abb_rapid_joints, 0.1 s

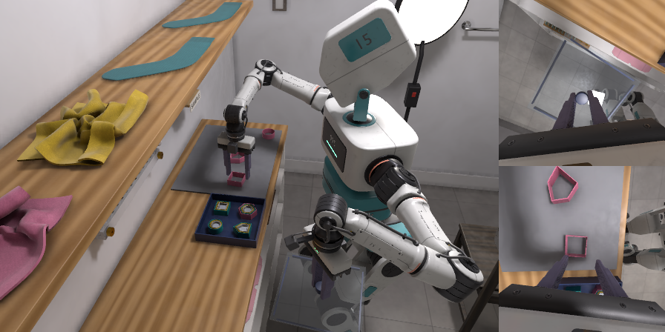R joints 110 40 -106 105 -76 84 3, 443 -172 77, 0 0 -100, -86 51 0, 67. L joints 121 88 -94 114 103 -115 42, 321 440 169, -1 0 -100, 25 -97 0, 29. Torso joints 318. Base. Camera 567 983 985, -12 -79 -60, -99 17 -3
T_ROB_R: MoveAbsJ [110.4,40.4,-106.0,105.4,-75.7,83.6,2.8], vmax, fine, tool0;
T_ROB_R: g_MoveTo 67.3;
T_ROB_L: MoveAbsJ [121.5,88.4,-93.5,113.6,103.2,-115.3,42.4], vmax, fine, tool0;
T_ROB_L: g_MoveTo 28.7;
Set_torso [317.9];
Set_base [0.0,0.0,0.0];

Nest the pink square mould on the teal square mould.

T_ROB_R: MoveAbsJ [110.2,44.3,-107.1,105.8,-76.9,83.9,-4.4], vmax, fine, tool0;
T_ROB_L: MoveAbsJ [121.6,88.3,-93.4,113.5,103.3,-115.5,42.5], vmax, fine, tool0;
T_ROB_L: g_MoveTo 18.9;
Set_torso [317.0];
